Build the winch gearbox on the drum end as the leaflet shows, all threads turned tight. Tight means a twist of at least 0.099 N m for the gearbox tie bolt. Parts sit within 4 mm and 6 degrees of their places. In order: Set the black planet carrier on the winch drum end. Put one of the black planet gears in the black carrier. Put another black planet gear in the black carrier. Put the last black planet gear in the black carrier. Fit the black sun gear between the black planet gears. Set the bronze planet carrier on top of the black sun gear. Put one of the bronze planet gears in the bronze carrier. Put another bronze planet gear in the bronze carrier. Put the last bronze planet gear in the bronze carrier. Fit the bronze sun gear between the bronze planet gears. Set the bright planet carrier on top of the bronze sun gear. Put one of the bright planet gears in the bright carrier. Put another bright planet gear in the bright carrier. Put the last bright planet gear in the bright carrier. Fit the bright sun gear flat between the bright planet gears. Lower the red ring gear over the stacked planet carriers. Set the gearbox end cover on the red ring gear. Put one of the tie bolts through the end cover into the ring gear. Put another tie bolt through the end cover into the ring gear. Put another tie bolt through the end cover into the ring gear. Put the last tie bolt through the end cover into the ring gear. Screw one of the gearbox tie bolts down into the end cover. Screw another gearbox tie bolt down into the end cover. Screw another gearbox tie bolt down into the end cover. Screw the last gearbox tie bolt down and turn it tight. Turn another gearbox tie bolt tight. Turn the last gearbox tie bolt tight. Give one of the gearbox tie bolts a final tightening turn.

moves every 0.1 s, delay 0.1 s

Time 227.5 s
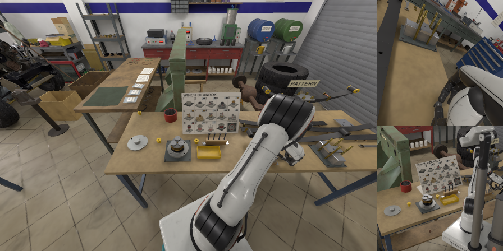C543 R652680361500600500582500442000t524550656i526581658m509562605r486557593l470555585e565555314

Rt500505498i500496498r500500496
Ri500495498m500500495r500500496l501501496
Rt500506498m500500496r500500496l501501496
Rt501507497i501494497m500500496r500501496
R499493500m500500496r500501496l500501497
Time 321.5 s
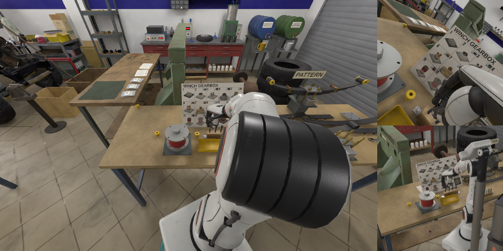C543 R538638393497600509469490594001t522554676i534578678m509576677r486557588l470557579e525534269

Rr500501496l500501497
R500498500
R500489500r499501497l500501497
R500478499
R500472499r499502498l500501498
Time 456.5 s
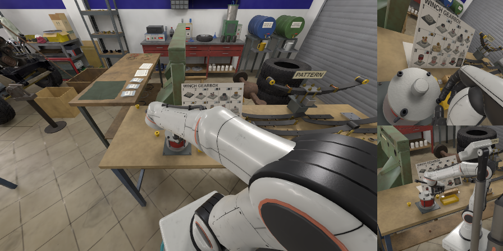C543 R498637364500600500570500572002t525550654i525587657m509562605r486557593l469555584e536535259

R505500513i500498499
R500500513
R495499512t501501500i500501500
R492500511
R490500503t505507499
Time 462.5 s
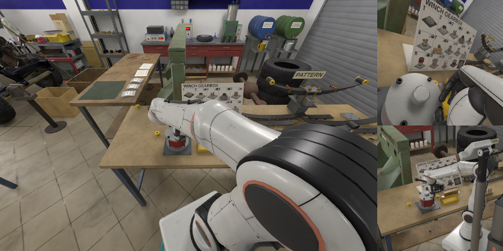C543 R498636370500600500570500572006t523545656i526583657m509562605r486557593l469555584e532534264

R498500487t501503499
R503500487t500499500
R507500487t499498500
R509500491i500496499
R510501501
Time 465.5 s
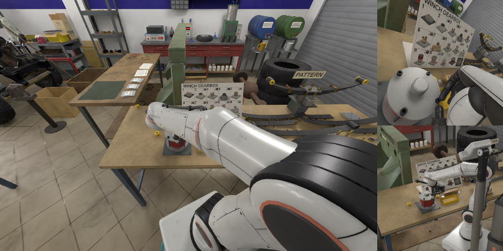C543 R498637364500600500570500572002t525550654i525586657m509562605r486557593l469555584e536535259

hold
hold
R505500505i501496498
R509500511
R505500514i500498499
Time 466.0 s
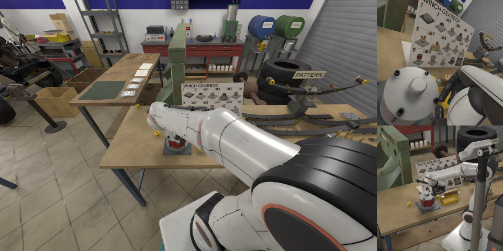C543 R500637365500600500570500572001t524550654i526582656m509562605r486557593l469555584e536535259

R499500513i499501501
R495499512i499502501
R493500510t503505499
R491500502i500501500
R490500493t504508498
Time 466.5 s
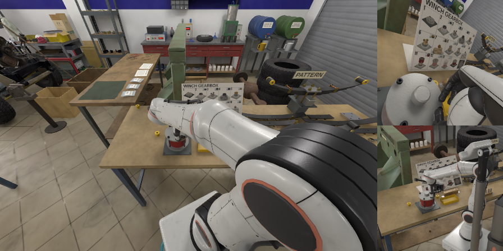C543 R498637370500600500570500572006t523545656i525583657m509562605r486557593l469556584e533534263

R495500488t502506498
R502500487t500501500
R507500487t499498501
R508501489i500497499
R510501497t499498500i500496499
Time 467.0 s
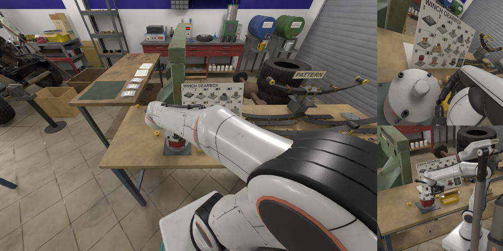C543 R498636365500600500570500572002t525551655i525587657m509562605r486557593l469555584e535535260

R510500508i500496499
R505500513
R499500513i500499500
R495499512i500501500
R493500511t504504499
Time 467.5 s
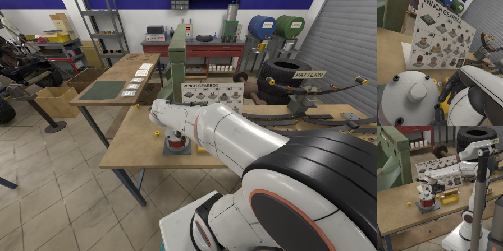C543 R500637369500600500570500572006t521545655i525583657m509562605r486557593l469555584e534534261

R492501504t504507499
R494501497t504508498
R500500492t502506498
R505500491t500500499
R505500494t498499500
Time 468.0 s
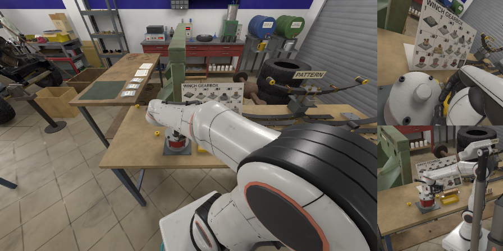C543 R498637368500600500570500572000t527551654i526584656m509562605r486557593l469555584e533534263

hold
hold
Rt500499500
R501498500
R501489500
R499480501t500498500i500502500
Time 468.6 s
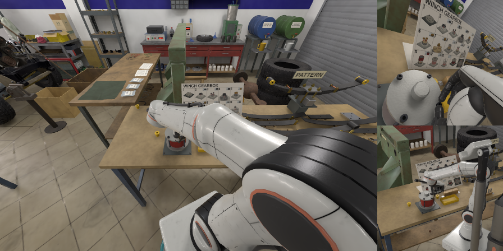C543 R498637367500600500570500572001t525550654i526584656m509562605r486557593l469555584e534534261

R490476510
R480479520
R471486528
R467493532
R466499533
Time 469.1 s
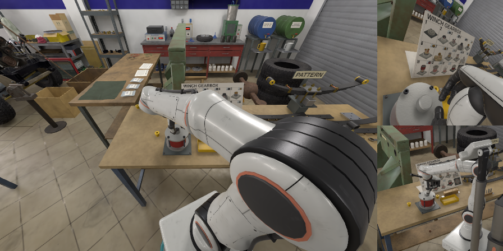C543 R491626375500600500570500571004t524548654i526586656m509562605r486557593l469555584e530534268

R471504529
R481512519
R491517509
R498512502
hold
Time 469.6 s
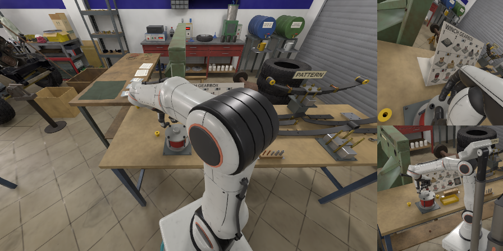C543 R478630387501600499570500571004t524548654i526586656m509562605r486557593l469555584e518535283

hold
hold
R499505502
R497510503t500502500i500498500
R498513502t500503499i500498499
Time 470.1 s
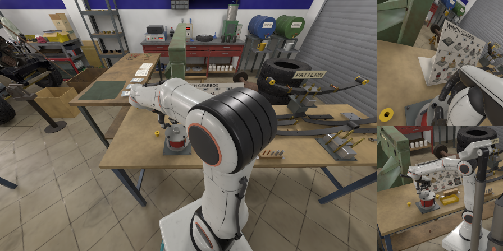C543 R477632388500600500570500572004t524548654i526586656m509562605r486557593l469555584e518535283

R499511501t500501500i500498500
R497506503t500502499i500498499m499500499
R495502505t500504499i500496499m500500496r499501496l501501497
R495499503t501506498i501495498m500499495r500500496l501501496
R496499498t500498501i500501501m500500502r500500502l500500501
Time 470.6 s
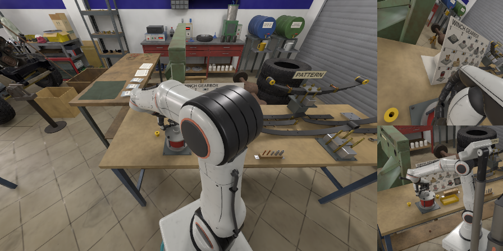C543 R475637390500600500570500572000t525551653i526582656m509562604r486557592l470556583e515535287

R500499492m500500503r500500503l500500502
R504500488i499504502m500500503r500500503l500500502
R507500487m500500501l501499501
R509501488
R511501497i500496499
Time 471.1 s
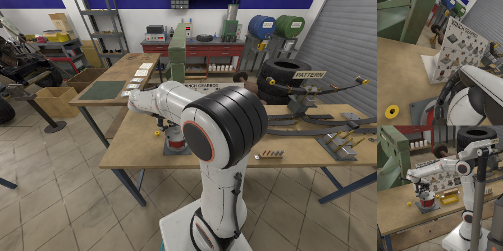C543 R475637387500600500570500572003t524550654i525588658m509562605r486557594l470556584e517535284

R511500507i500496499
R506500512i500497499
R499500512
R495499512i500499500
R493499511t503504500i500501500
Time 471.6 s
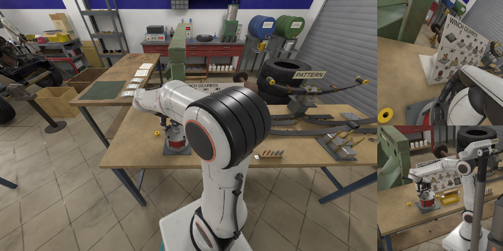C543 R478637389500600499570500572004t522547655i526583656m509562605r486557594l470555585e517535285

R491500502t504507499
R492500492t503508498
R496499487t502505498
R502499487t500500499
R506499488t499498500
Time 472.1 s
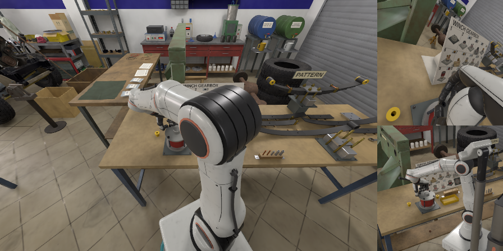C543 R474637389500600500570500572000t526552654i526584657m509562605r486557594l470555585e516535286

R509500489
R510500497i500495499
R510500507i500495499
R506500513i500498500
R500500513
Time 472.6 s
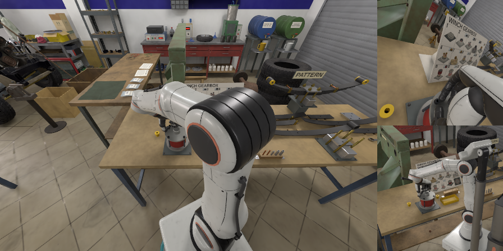C543 R479637387500600500570500572001t525550654i525583657m509562605r486557594l470555585e518535283

R495499511i500501500
R493500510
R491500503t504506499
R491499493t503507498
R496499487t502505499
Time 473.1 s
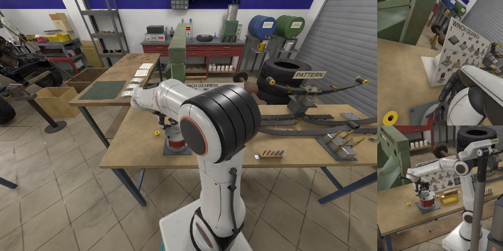C543 R476637391500600500570500572003t524548655i526583656m509562605r486557594l470555585e515536287

R502499487t500501500
R507500488t499499500
R509501488t499498500
R510500497i500496499
R510500507i500496499
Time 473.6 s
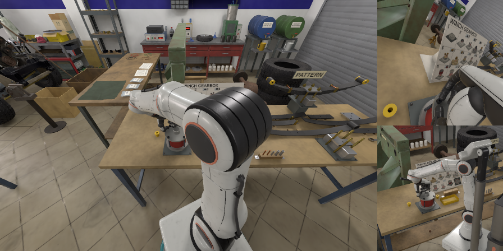C543 R476637386500600500570500572002t525551654i525586657m509562605r486557594l470555585e518535283

R506500512
R500500512i500499500
R495499512i500501500
R493499511
R491500503t504506499
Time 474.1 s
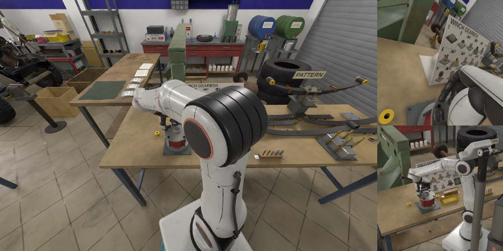C543 R478637391500600500570500572006t521545656i525583656m509562605r486557594l470555585e516535286

R491500493t503508498
R496499487
R502499486t500501500
R507499488t499498500
R509501489i500497500
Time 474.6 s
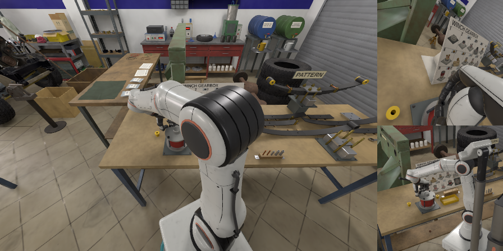C543 R475637388500600500570499572000t526552654i526585657m509562605r486557594l470555585e516535285

R510500497i500495499
R510500507
R506500513
R500500512i500500499
R495499511t501501500i500501500
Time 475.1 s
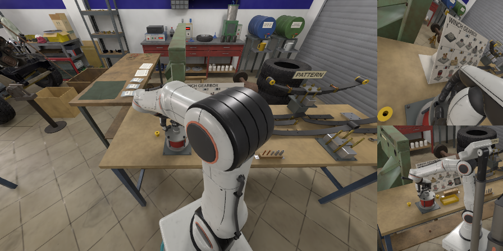C543 R479637388500600500570500572002t523548654i526583656m509562605r486557594l470555585e517535284

R493499511t503504500
R491500503t504506499
R491500493t504508498
R496500487
R502499487t500501500
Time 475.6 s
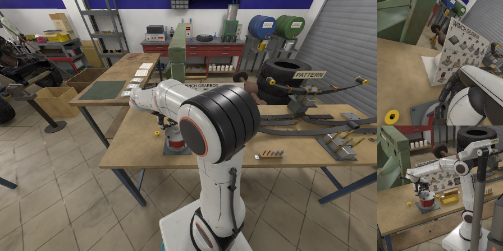C543 R475637390500600500570500572001t525550655i526583656m509562605r486557594l470555585e515536287

R506499488t499498500
R509501488t498498501
R510500497i500495499
R510500507
R506500513
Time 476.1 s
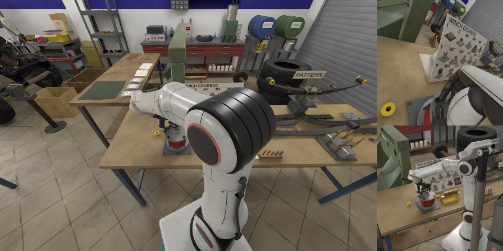C543 R478637386500600500570500572001t524550655i525584657m509562605r486557594l470555585e518535283

R500500512i500501500
R495499512t501501499i500501500
R493499511
R491500502t505506498
R491500493t504508497
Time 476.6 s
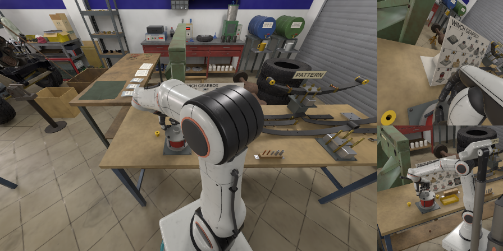C543 R477637392500600500570500572007t522544656i526583656m509562605r486557594l470555585e516535287

R496500487
R502499487t500501500
R507499488t499498501
R508501487
R505501491i500496499
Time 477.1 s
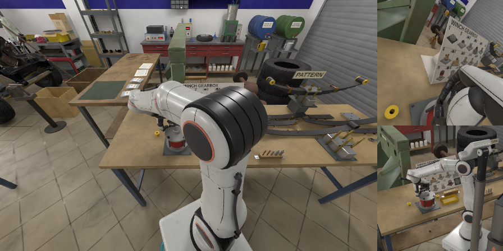C543 R475637387500600500570499572001t525552654i525587657m509562605r486557594l470555585e517535284

R501500496i500496499
Ri500496499
hold
R500500501
R505500505i501496499
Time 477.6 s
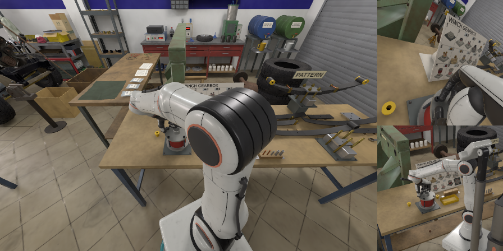C543 R477637385500600500570500571002t525550655i525585657m509562605r486557594l470555585e518535283

R508500511
R505499513
R500499512i500501500
R496499511i499502501
R493500510t503504499
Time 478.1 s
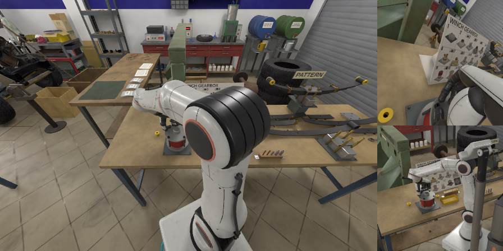C543 R478637389500600499570500572004t522547655i526582656m509562605r486557594l470555585e517535285

R491500503t504507498
R491500493t503507498
R496499487t501505499
R502499487t500501500
R507500488t499498500
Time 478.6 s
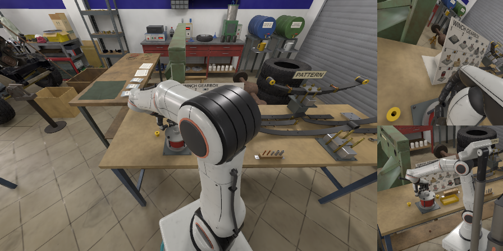C543 R474637389501600500570499572000t525552654i525584657m509562605r486557594l470555585e515535286

R509501488
R510501496i500496498
R510500507i501497498
R506500513
R500499513i500500501
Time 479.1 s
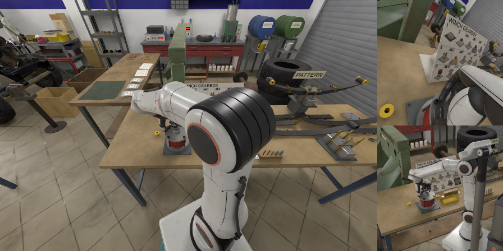C543 R479637387500600500570500572001t525550654i525583656m509562605r486557594l470555585e518535283

R495499511t501501500
R493500510t503504500
R491500502t504507499
R492500493
R496499487t502505499
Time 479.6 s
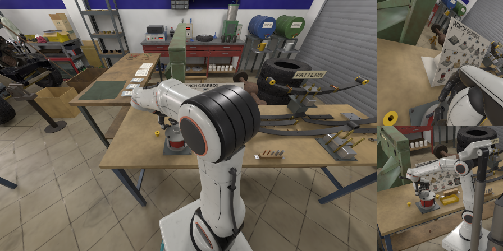C543 R476637391500600500570500572003t524548655i526584657m509562605r486557594l470555585e515536287

R502499487t499500500
R506499488t499498500i500500499
R509501489i500497498
R510501497
R510500507i500496499
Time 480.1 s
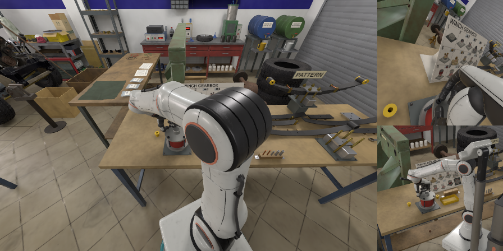C543 R477637386500600500570500572002t525550655i525586657m509562605r486557594l470555585e518535283

R506500512
R500499512i500499500
R495499511i500501501
R493500511t503504499
R491500503
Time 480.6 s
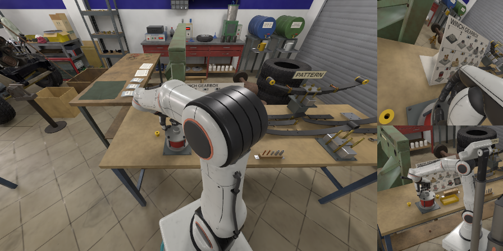C543 R478637390500600500570500572006t522545656i526583657m509562605r486557594l470555585e516535286

R492499492t503507498
R496499487t501504499
R502500487t499500500
R506500488
R509500489i500497499
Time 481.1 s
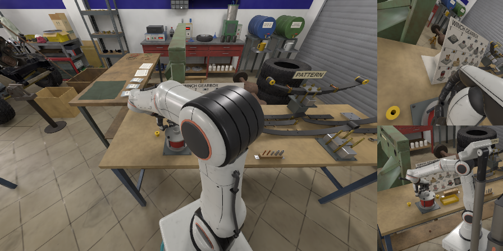C543 R475637388500600500570499572001t525551654i525586658m509562605r486557594l470555585e516535285

R510501497
R510500507i500496498
R506500512
R500500512
R495499512t501501500i500500501
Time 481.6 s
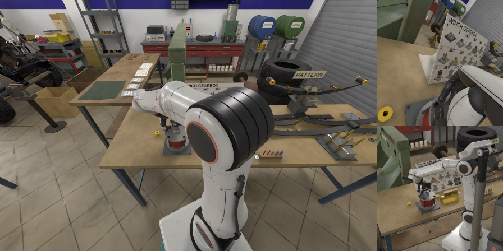C543 R479637388500600500570500572002t523549655i526583656m509562605r486557594l470555585e518535284

R493499511
R491500502t505506499
R491500493t504507498
R496500487
R502499487t499500500
